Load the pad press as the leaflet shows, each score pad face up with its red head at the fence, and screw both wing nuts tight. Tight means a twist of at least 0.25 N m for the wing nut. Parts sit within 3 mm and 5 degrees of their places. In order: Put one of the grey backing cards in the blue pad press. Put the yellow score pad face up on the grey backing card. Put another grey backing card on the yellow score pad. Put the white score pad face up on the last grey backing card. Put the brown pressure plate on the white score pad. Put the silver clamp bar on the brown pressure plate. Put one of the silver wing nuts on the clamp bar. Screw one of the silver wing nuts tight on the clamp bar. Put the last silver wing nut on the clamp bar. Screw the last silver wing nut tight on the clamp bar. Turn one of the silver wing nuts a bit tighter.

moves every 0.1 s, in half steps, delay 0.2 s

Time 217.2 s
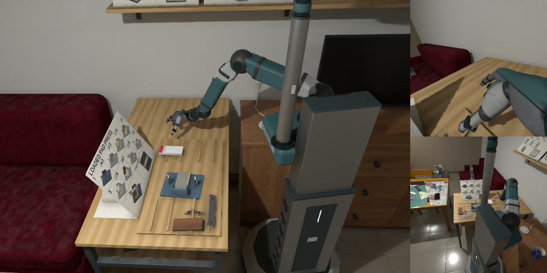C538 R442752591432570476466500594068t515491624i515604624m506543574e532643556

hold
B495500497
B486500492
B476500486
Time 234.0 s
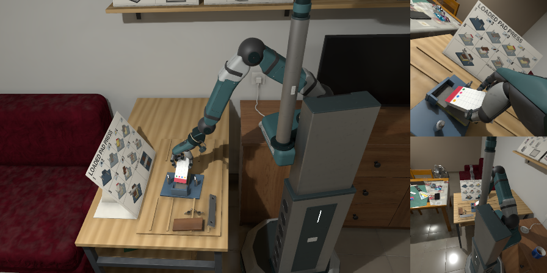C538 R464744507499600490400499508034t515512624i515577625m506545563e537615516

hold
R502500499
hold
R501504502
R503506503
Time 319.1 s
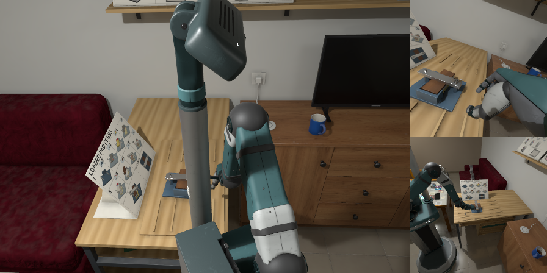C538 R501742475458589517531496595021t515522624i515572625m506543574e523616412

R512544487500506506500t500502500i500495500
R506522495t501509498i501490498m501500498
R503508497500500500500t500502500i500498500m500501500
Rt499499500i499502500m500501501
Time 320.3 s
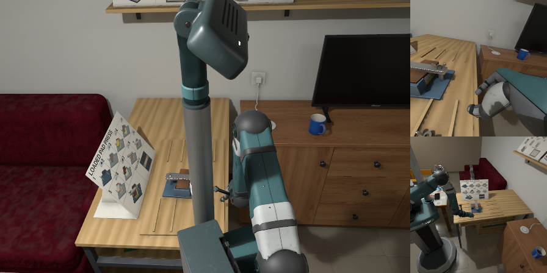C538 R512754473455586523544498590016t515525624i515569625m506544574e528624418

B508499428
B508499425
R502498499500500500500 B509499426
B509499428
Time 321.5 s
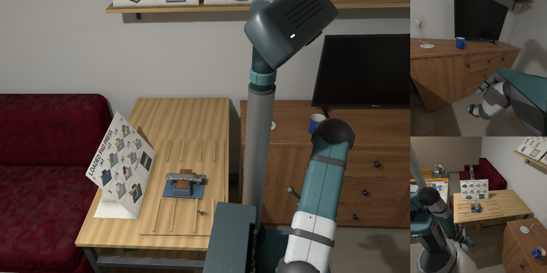C538 R590754461473586543583499555016t515525624i515569625m506544574e576624405

B507500523
B510500531
B513500539
R498498501 B515501547
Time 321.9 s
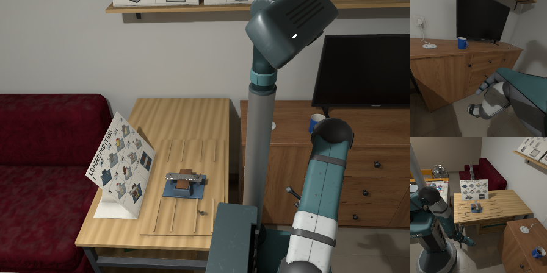C538 R586754463471586541580499559016t515525624i515569625m506544574e574624407

B517501554
B520501560
R500500500500500500500 B522501566
B524501572
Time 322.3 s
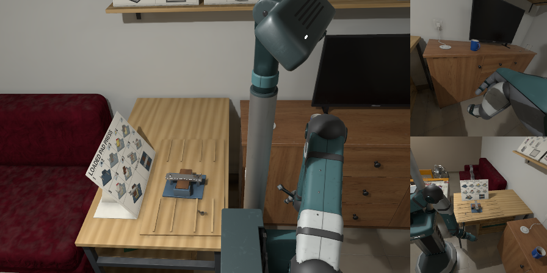C538 R574754469465586537571499571016t515525624i515569625m506544574e570624412

B525502576
B526502580
R499500498 B526502580
B526502581
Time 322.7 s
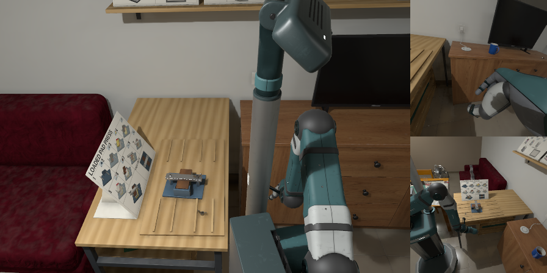C538 R558754474459586529556499583016t515525624i515569625m506544574e566624417

B527502583
B527502582
B527502580
R500500500 B526502577
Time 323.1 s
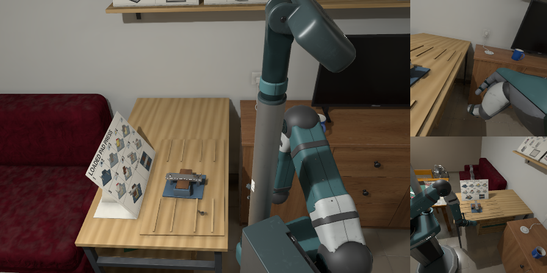C538 R536754475453586518534499594016t515525624i515569625m506544574e557624422

B524502574
B522502568
B521502563
B519501557
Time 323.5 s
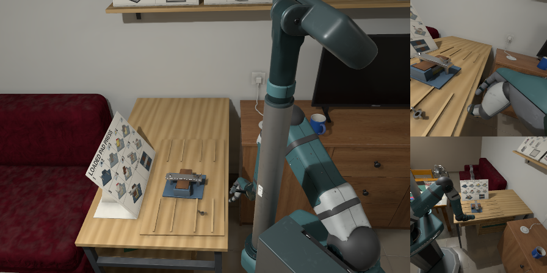C538 R515754471450586507511499599016t515525624i515569625m506544574e549624425

B517501550
R500500500 B514501543
B512501535
B509501526
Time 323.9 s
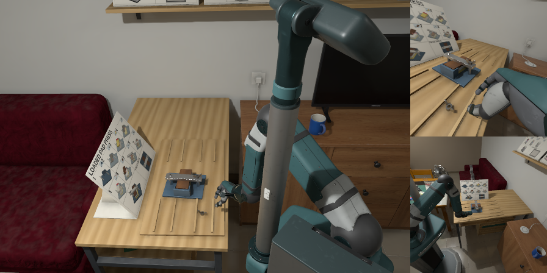C538 R500754465450586497492499600016t515525624i515569625m506544574e541624425

R501500502 B506501518
B503501510
R502498499
hold
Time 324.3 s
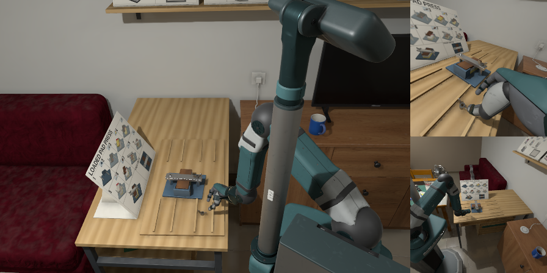C538 R495754462450586494485499599016t515525624i515569625m506544574e539624426

hold
hold
R487512498498500501500 B500500500
R475524495498500504500
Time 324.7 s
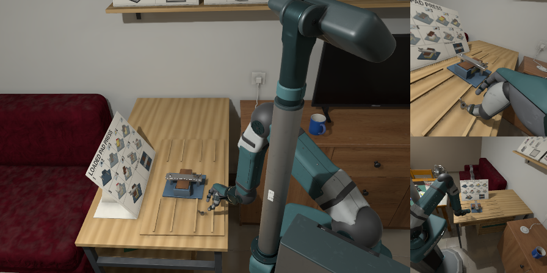C538 R494754462450586493485499599016t515525624i515569625m506544574e539624425

R466534495498500507500
R468540494497500505500
R480538496
R493530498
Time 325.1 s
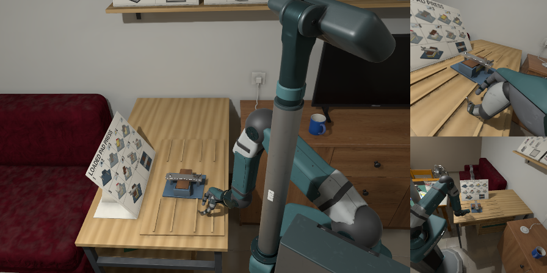C538 R488761461447584492484500599016t515525624i515569625m506544574e534632426

R500522500501500502500
R502514499
hold
R500502500
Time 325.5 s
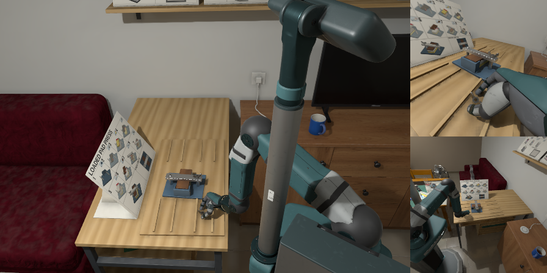C538 R487766460446584492484500599016t515525624i515569625m506544574e532636427

Rt500505500i500495500
hold
Ri500495500
Rt499504500i500495500
Rt499504500i500495500
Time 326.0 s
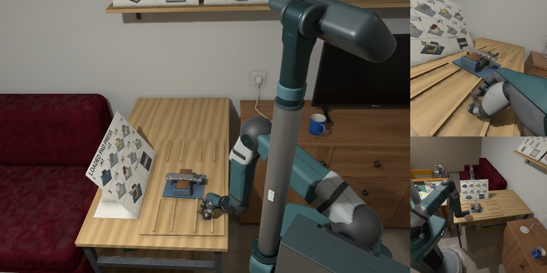C538 R487766460446584492484500599011t516528624i515565626m506544574e532637427

Ri500494500
Rt499504500i500494500
Rt499504500i501494500
Rt499501500i500497499
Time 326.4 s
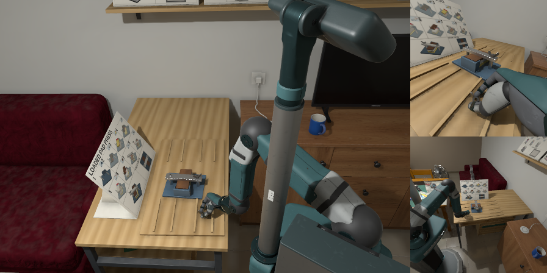C538 R487766460446584492484500599006t516531624i515561626m506544574e532637428

Rt500507498i501492497m500500499
Rt500512496i502487495m500500497
Rt501516495i503484494
Rt501516495m500500497
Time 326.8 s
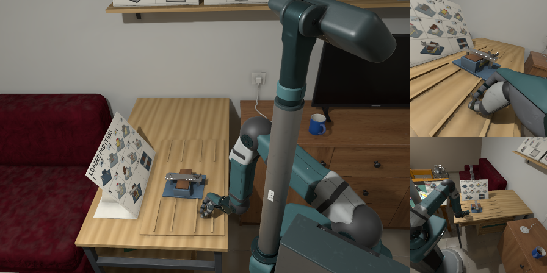C538 R487766460446584492484500599003t516532625i516558626m506544574e532637428

R501496502i503484494m500500497
R501490502i502485494m500500497
R500476500t500511497i501490497m500500497
R502464499t500507498i500494498m500500497
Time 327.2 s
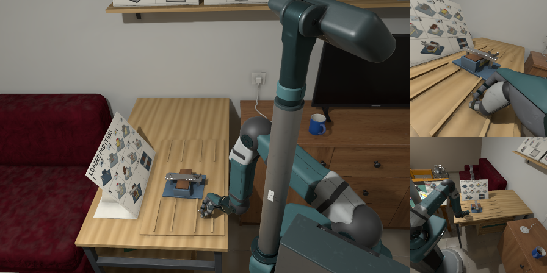C538 R487766460446584492484500599002t516533624i517556625m506544570e532636427

R502464499i501494498m500500497
R500472500t501507498m500500497
R500484500m500500497
hold
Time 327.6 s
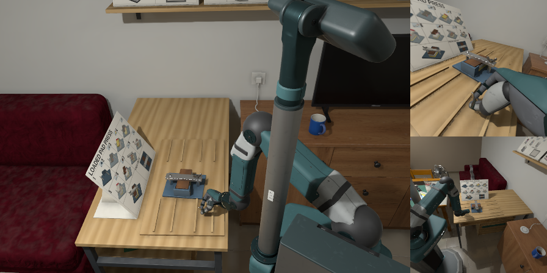C538 R487759460446584492484500599003t515533624i516557626m506544566e534630425

hold
hold
R494486505
R486468515
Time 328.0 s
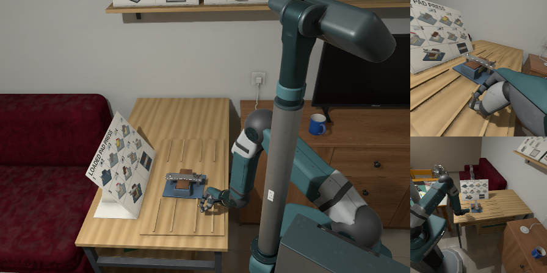C538 R487758460446584492484500599003t516533624i516557626m506544564e535629425

R477446528
R468430539500502500500
R457434551498502501500
R446450563500504503500
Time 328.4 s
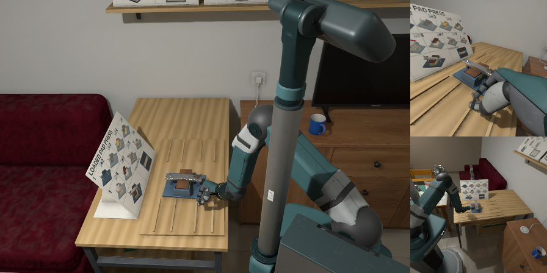C538 R483749465446584492485500599003t516533624i516557626m506544564e537624423

R437472574501504504500
R432492580501504504500t501508498i501492498m500501500
R430500585500504506500t501510497i501491497m500501499
R432506586500504506500t502511496i502489496
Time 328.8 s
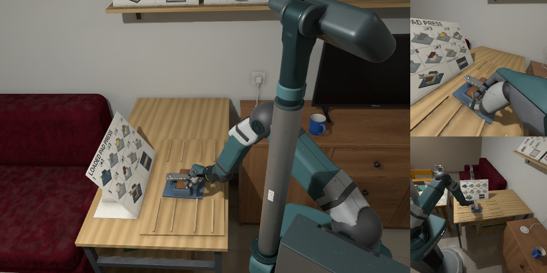C538 R471740479444583493487500599003t516533624i516557626m506544564e538621422

R438518581500504503500t502513496i502487495
R446528571500504503500t502514496i503486495
R459526554t501516495i502485494
R476520534
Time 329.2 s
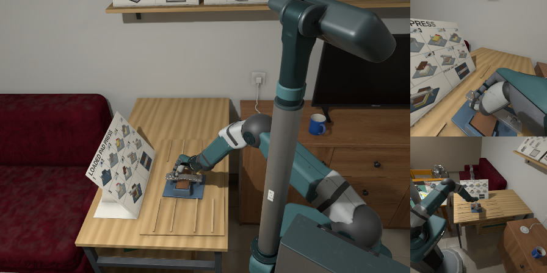C538 R456743496442581493490501599002t516534624i516557625m506545563e534635428

R492512518i502485494
Rt501513496i502487496
Rt501508498i501492498
R502500499501500502500t501506498i501493498
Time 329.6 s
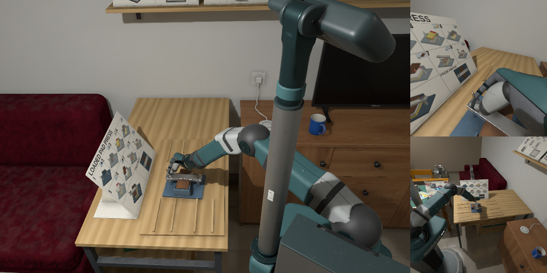C538 R450746502442581494490501600002t516534624i516557625m506545563e531645431

hold
hold
R501500502
R500502500
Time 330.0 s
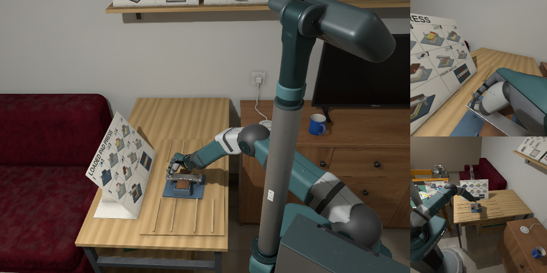C538 R451747502441581494490500600003t516533624i516557626m506545563e531645431

R500504500
R500506500
R502506499
R502506499
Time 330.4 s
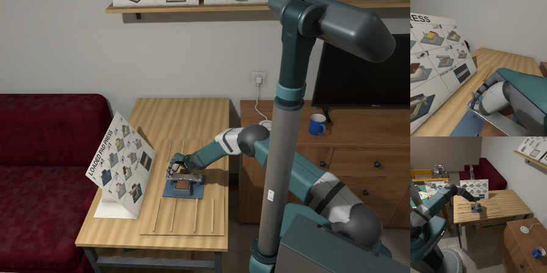C538 R450747502441581494490500600003t516533624i516557626m506545563e531646431

R500508500
R500508500
hold
Rt500510497i501492497
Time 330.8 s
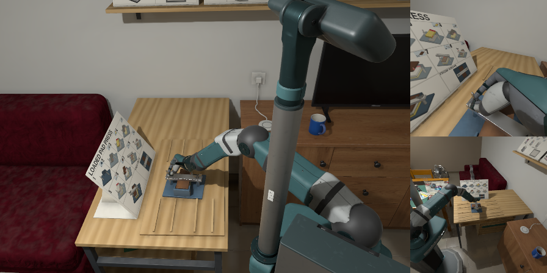C538 R450749502441581495490500600003t517533624i516557626m506545563e531647431

Rt500511497i502491497
Rt500513496i502489496
Rt500515495i502487495
R500502500t500516495i502485494
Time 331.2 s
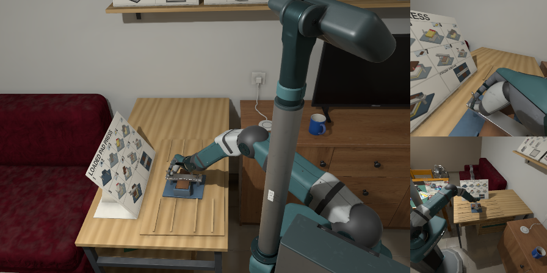C538 R451749502441580495490500600003t517533624i516556626m506545563e531647431

R498502501
hold
hold
R500502500t501514495i502487495
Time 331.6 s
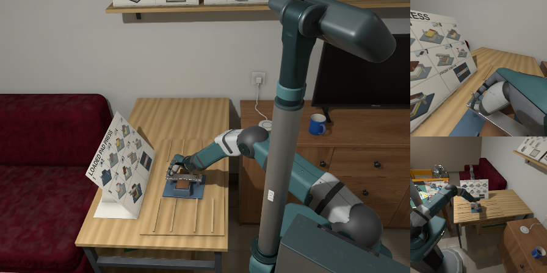C538 R450749503441581495490500600002t516534624i516556625m506545563e531648431

Rt502512496i502488496
Rt501510497i501491497
Rt500503499i500497499
Rt500499500i500501500
Rt500497500i500503500
Rt500495500i499504500
Rt500488500i499513499m500498503
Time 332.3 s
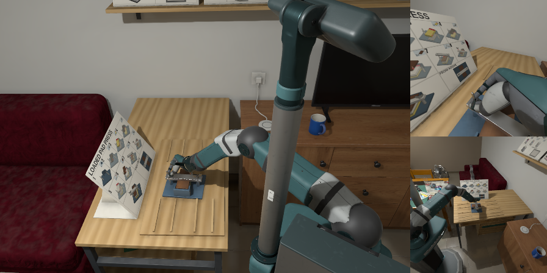C538 R450749503441581494490500600005t515532624i516559626m506545563e531648431

Rt500492500m500499503
Rt500496500i500508500m500499507
Rm500500506
Rm500500506
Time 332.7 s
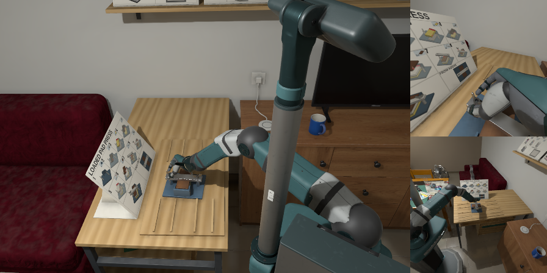C538 R450749503441581494490500600019t515523624i515570625m506544566e531648431

R500498500500498497500t500497500i500503500m500500502
R500498497504488486500m500500502
R502496493509476474500t500494500i500505500m500500502
R503496492512470468500t500495500i500504500
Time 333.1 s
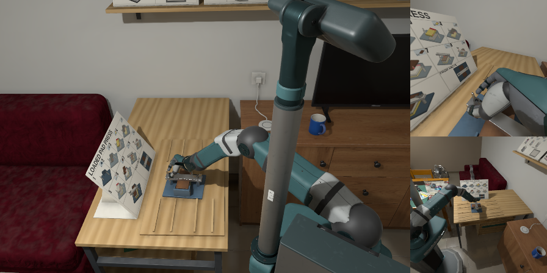C538 R450749502445583493487499599022t515522624i515573625m506543572e531648431

R505496493514466467500t500494500i500505500m500500502
R506498492516464467500t500494500i500505500
R508498491519462470500i500505500
R509498492520462472500t500494500i500506500
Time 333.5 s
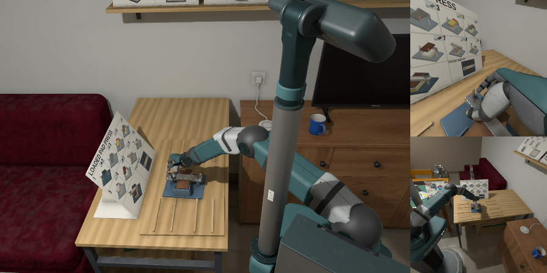C538 R452749501468595492462495592031t515515624i515579625m506543574e531646430

R509500492520464474500i500504500
R506498495514478485500
hold
hold
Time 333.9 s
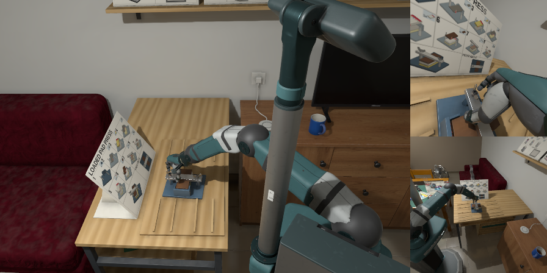C538 R455749500486599500441491580039t515510624i515584626m506543574e531645430

R500500500500500500500
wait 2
R500492500
R500482497
R499474496
